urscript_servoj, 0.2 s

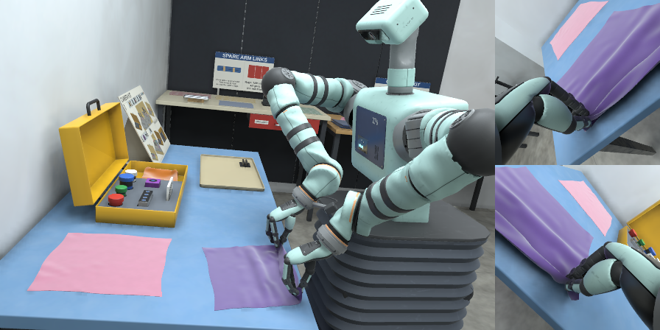R joints 115 2 -110 107 85 -89 169, 341 105 29, 0 0 -100, 100 -1 0, 0, tips 12 33 105, 18 41 105, 4 40 106. L joints 87 92 -125 144 21 -63 126, 343 299 27, 0 0 -100, -100 1 0, 0, tips 13 -30 105, 18 -42 105, 3 -39 104. Torso joints 224. Base. Camera 585 1015 488, -15 -95 -28, -99 13 11
servoj([2.0122, 0.0278, -1.9156, 1.8735, 1.4781, -1.5550, 2.9422]) # right
rq_move(255) # right
set_thumb([0.012, 0.033, 0.105]) # right
set_index([0.018, 0.041, 0.105]) # right
set_middle([0.004, 0.040, 0.106]) # right
servoj([1.5137, 1.6126, -2.1889, 2.5182, 0.3649, -1.0917, 2.1968]) # left
rq_move(255) # left
set_thumb([0.013, -0.030, 0.105]) # left
set_index([0.018, -0.042, 0.105]) # left
set_middle([0.003, -0.039, 0.104]) # left
set_torso([0.224])
set_base([0.000, 0.000, 0.0000])

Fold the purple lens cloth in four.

servoj([2.0121, 0.0287, -1.9153, 1.8742, 1.4779, -1.5551, 2.9420]) # right
set_thumb([0.013, 0.035, 0.103]) # right
set_index([0.018, 0.045, 0.105]) # right
set_middle([0.004, 0.047, 0.106]) # right
servoj([1.5142, 1.6132, -2.1891, 2.5182, 0.3650, -1.0910, 2.1957]) # left
set_thumb([0.013, -0.032, 0.103]) # left
set_index([0.018, -0.045, 0.105]) # left
set_middle([0.003, -0.048, 0.105]) # left
set_base([0.000, 0.000, -0.0001])
